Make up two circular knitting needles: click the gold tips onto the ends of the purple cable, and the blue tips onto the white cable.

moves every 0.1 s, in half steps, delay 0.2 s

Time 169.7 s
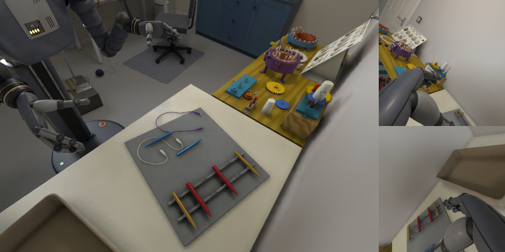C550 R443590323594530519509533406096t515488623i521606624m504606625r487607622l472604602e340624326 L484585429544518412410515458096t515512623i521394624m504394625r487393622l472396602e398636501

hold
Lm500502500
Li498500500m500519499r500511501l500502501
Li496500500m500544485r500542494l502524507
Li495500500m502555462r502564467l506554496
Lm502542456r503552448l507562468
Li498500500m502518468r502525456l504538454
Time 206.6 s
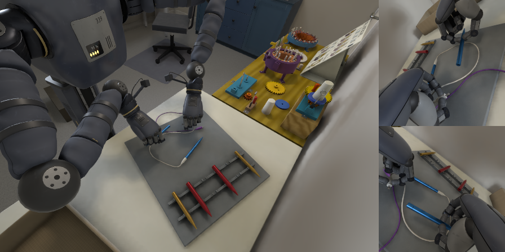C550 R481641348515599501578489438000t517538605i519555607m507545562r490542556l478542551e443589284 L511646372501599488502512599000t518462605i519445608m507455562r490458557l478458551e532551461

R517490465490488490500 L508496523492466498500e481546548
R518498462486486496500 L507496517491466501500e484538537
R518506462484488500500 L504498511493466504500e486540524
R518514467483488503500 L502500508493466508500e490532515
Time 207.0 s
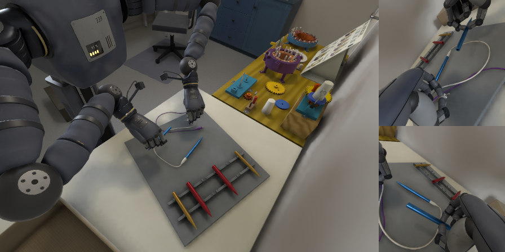C550 R485637341525597496581477446000t517538605i519555607m507545562r490542556l478542551e439584279 L514644378507598481478520596000t518462605i519445608m507455562r490457556l478458551e528562476

R519520473484490504500 L500502504495466512500
R516522479483492503500 L498502497497468515500
R515524487485494502500 L493504492497468518500
R513524495489494501500 L493504488497468518500
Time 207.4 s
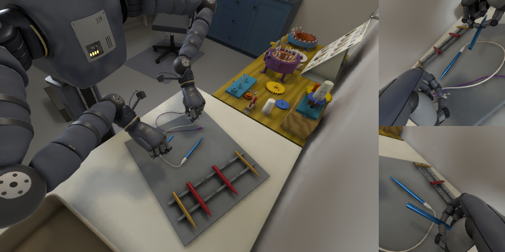C550 R489640334524596486586472456000t517538605i519555607m507545562r490542556l478542551e437579276 L515644380507597479453522586000t518462605i519445608m507455562r490457556l478458551e526569480

R511522503493496500500 L491506484498470520500
R506514503 L488508479498470520500
R502506503e510500506 L485508474498470520500e510522457
R499502503500500500500 L482508469499470519500
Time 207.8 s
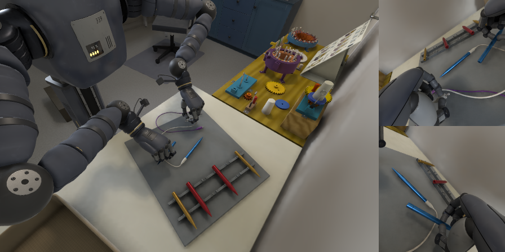C550 R492644332524595478587469462000t517538605i519555607m507545562r490542556l478542551e439581278 L513645377498597477432516572000t518462605i519445608m507455562r490457556l478458551e526574476

L482510464499468519500
L476514458499468519500
L474516455498470517500
L476516458498476513500e497530439
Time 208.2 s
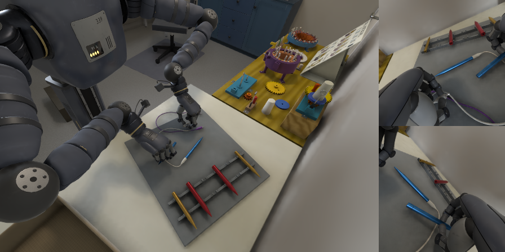C550 R492645333524594478587469463000t517538605i519555607m507545562r490542556l478542551e440581278 L509647371490596474416505553000t518462605i519445608m507455562r490457556l478458551e528580466

L480514465498482508500
L486512476500488504500
L491512484499492503500
R504502507 L496512493
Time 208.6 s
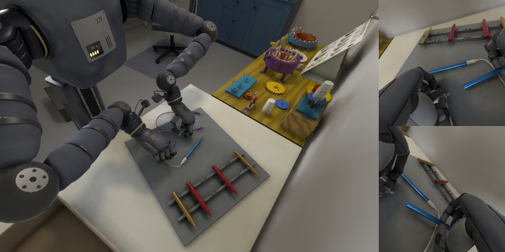C550 R492645333524594478587469463000t517538605i519555607m507545562r490542556l478542551e440581278 L504650361485594470407497537000t518462605i519445608m507455562r490457556l478458551e527587454

R505504513 L498516497
R504506511t504520487i505479483r500501500 L499520498
R503504505 L499522498
hold
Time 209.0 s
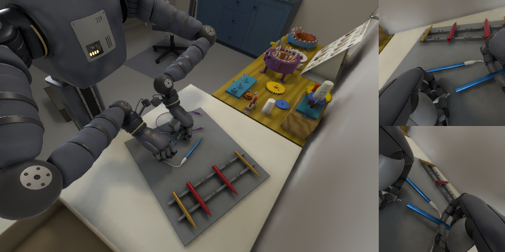C550 R492646334524594478587469463000t517538605i519555607m507545562r490542556l478542551e441582279 L503652360486594469406496533000t518462605i519446607m507455562r490457556l478458551e526589451

hold
hold
hold
R504502495
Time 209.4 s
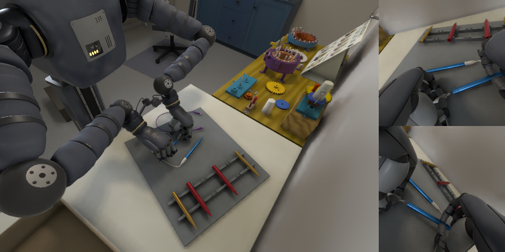C550 R492646335524594478587469463000t518538605i519555607m507545562r490543556l478542551e442582280 L503652360486594469406497533000t519463605i519446607m507455562r490457556l478458551e526590451

R503502494
hold
hold
hold
R506498503499494503500
